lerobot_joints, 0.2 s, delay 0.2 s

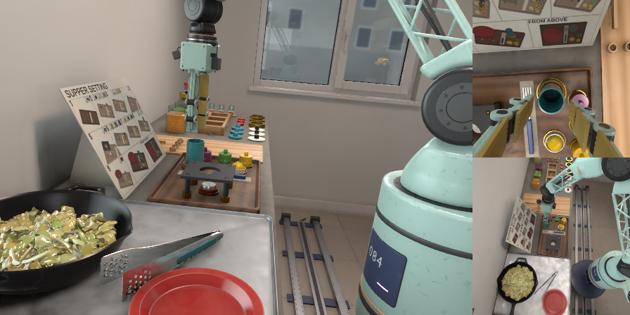R joints 48 33 111 1 36 -23, 498 -523 155, 0 1 -100, -43 -90 -1, 64. Torso joints 145. Base. Camera 596 599 385, -20 -94 -28, -98 18 9
{"j1.pos": 48.3, "j2.pos": 32.6, "j3.pos": 111.1, "j4.pos": 0.5, "j5.pos": 36.4, "j6.pos": -23.0, "grip.pos": 37, "t1.pos": 145.0, "forward.pos": 0.0, "left.pos": 0.0, "turn_left.pos": 0.0}

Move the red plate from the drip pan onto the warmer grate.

{"j1.pos": 48.3, "j2.pos": 32.6, "j3.pos": 111.1, "j4.pos": 0.5, "j5.pos": 36.4, "j6.pos": -22.9, "grip.pos": 37, "t1.pos": 145.0, "forward.pos": 7.4, "left.pos": 30.1, "turn_left.pos": -0.7}
